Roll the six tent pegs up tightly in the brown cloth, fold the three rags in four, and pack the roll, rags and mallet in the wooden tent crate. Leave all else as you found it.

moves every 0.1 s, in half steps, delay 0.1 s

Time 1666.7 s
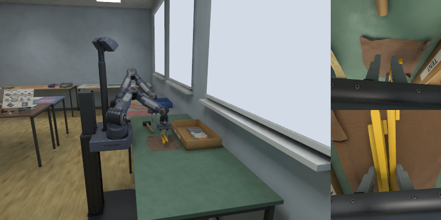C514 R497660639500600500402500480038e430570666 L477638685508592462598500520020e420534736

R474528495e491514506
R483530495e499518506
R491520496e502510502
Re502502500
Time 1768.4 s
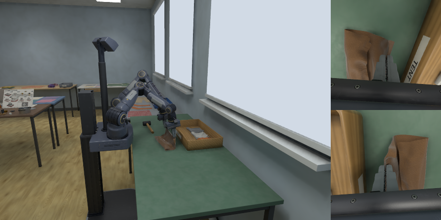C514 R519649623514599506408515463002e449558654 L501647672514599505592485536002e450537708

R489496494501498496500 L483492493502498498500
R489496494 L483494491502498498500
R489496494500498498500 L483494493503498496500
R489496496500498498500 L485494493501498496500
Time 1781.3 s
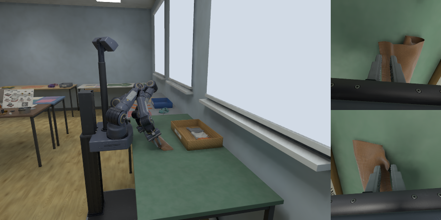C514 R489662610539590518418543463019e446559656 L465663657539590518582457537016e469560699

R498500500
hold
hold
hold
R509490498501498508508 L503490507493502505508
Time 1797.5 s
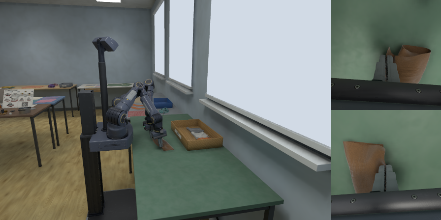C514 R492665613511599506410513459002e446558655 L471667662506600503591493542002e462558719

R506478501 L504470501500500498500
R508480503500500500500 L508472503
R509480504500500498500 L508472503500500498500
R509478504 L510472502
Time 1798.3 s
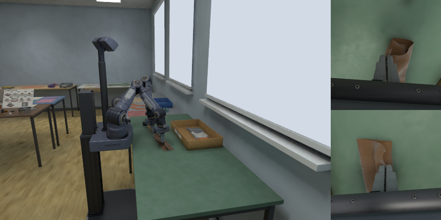C514 R496656615508600504409509459002e442554654 L474655663509600504591490541002e455550721

R517486507 L519480508
R517486505 L519482510e492502513
R515486507 L519482508
R515486507 L521482508
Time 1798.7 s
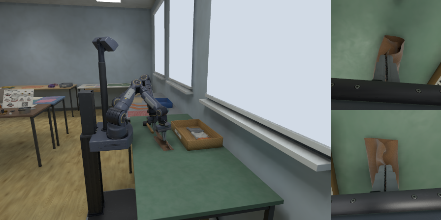C514 R500653616508600504409509459002e442553654 L478651665509599504591490541002e453548723

R517486507 L521480508
R517488505 L519482508
R517488505 L519482508
R517486507 L521486508
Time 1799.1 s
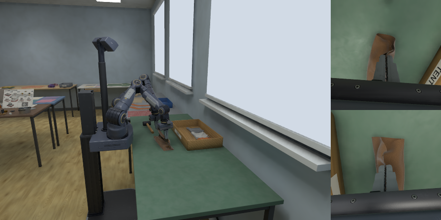C514 R504651618508600504409509459002e443553654 L483647667509599504591490541002e451548725

R517488507 L523492510
R517490507 L524496511500502500500
R519494508 L524498511500502502500
R519496508500502500500 L527496509500502502500
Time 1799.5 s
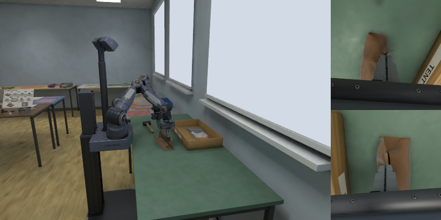C514 R508648620508600504409509459002e444553653 L488645669509600504591490541002e451548726

R519498508 L525496509500502500500
R519498508500502500500 L523496510500502500500
R519498508500502500500e513516504 L524496511500502500500e506516509
R519498508500502502500 L527496509500502500500
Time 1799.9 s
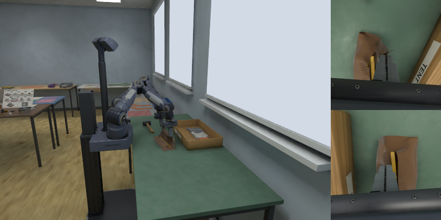C514 R512648622508600504409509460002e446555653 L494645671508600504592491539002e451550727

R521498508500504502500 L527498509500504500500
R521498508 L525496509500504500500
R519498508500502500500 L525496507500504500500
R519498506500504500500 L526496505500504500500
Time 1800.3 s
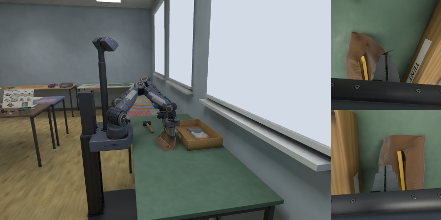C514 R517648624507600503408508462002e449557654 L500644673508600503592492537002e453552728

R520496504500504500500 L526496505500504500500
R522494504500506500500 L527496507500504498500
R520494504500506500500 L527496507500506498500
R520494504500508500500 L528494505
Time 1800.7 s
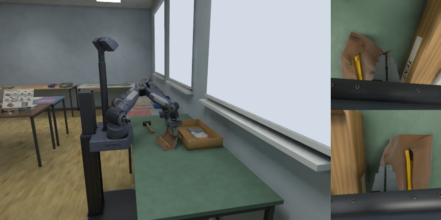C514 R522647625507600503407507465002e451559653 L506644675508600503594492534002e454554728

R522494504500508498500 L528494505500504500500
R522496504500506498500 L526496505500506500500
R520494504500506500500 L525496507
R516490503500506500500 L526492505500504498500
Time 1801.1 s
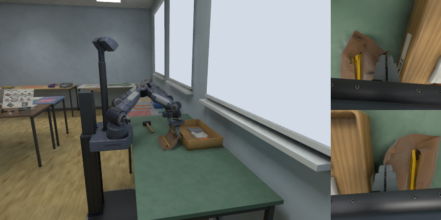C514 R526646626507600502405508470002e454561653 L512643676508600502595492531002e456556728

R512484500500506500500 L522486504500506500500
R510478500502506500500 L518480503500506500500
R508476499502506500500 L516476503500506500500e504508501
R508476501500506500500 L516476503500506498500
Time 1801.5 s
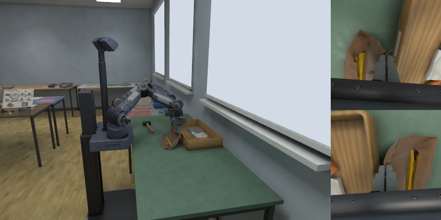C514 R530643627507600502404507474002e455561652 L517641678508600502596492527002e457557727

R506478501500506500500 L516476503500506500500
R506478501500506500500 L516474503500506500500
R506478499500506500500 L514476501500506500500
R504486499 L508484499
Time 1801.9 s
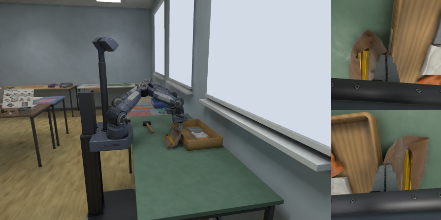C514 R532639627507600502403507478002e456560651 L521636679508600502597492523002e458558726

hold
hold
hold
hold
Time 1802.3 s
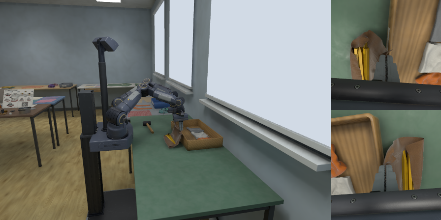C514 R532637627507600502402507480002e456559651 L522634679508600501597492521002e458558726

hold
R498490500500500498500 L498490500
R498482500 L498484500500502498500
R498478498 L498480498
R498480498 L498480498
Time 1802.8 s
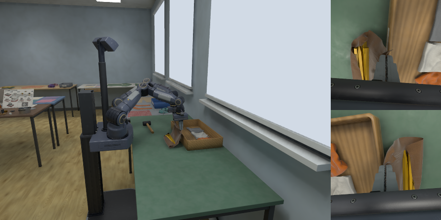C514 R532636627508600502402508480002e455558651 L522633679508600501597492521002e457557726

R500480500 L500480498
R500480500500500498500 L498480500
R498480498 L498482500
R498480498 L498482500
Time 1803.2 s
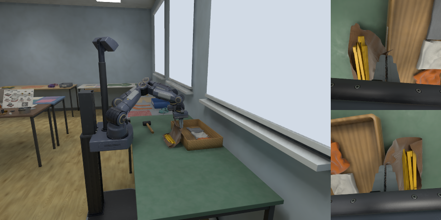C514 R533632628508600502402508480002e454557650 L522629679509600501597491521002e456555726

R498480498 L498482498
R498480498 L498480498502500498500
R498480500500500498500 L500480500
R500480500 L500480500
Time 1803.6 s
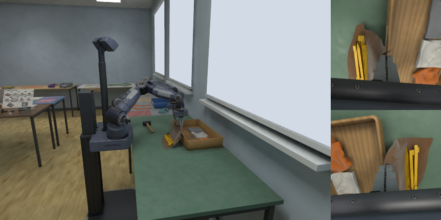C514 R533628627509600502402509480002e454555649 L522625679509600502597491521002e456553725

R500480498 L498482500500502500500
R498480498 L498482498
R498480498500500498500 L498482498500500498500
R498480500 L498480498500500498500
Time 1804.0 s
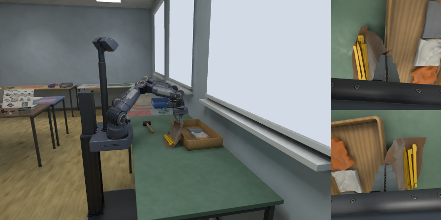C514 R533624627509600502403510480002e453553649 L522621679509600502598491520002e455552725

R498480500e500502500 L498480498
R498478498 L498480498
R498480498 L498482498
R498480498500500498500 L498480500500500498500
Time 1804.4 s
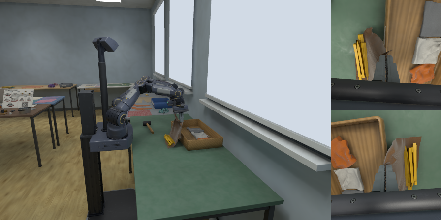C514 R533619627510599502403510480002e452553649 L522618679510599502598490520002e454551724

R498480500 L498480500
R498480500 L498482500e502502502
R498480498 L498482498
R498480498 L498482500
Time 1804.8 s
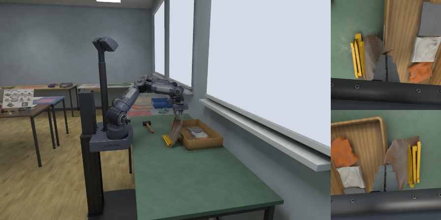C514 R533615628511599502403511480002e451551648 L522614679511599502597489520002e453549724

R498480498 L498480498500500498500
R498480498500500498500 L498480498
R498480500 L498482500
R498480500 L498482500
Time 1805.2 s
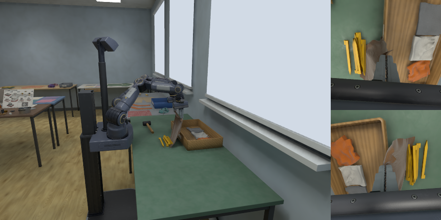C514 R533611627512599502403512480002e451549647 L522610679511599503597488520002e453548724

R498480500 L498482498
R498480498 L496482497500500498500
R496480497500500498500 L496480497
R496480497 L496480497
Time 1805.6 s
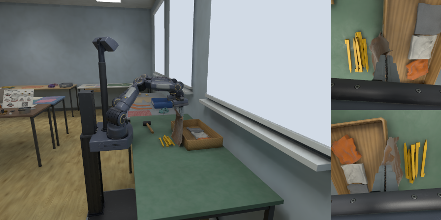C514 R533607628512599502403512480002e450548646 L522607679512599503597488520002e452547723

R496480497 L498480498
R498480498 L498482500500500498500
R498482500 L498482500
R496482499500500498500 L496482499
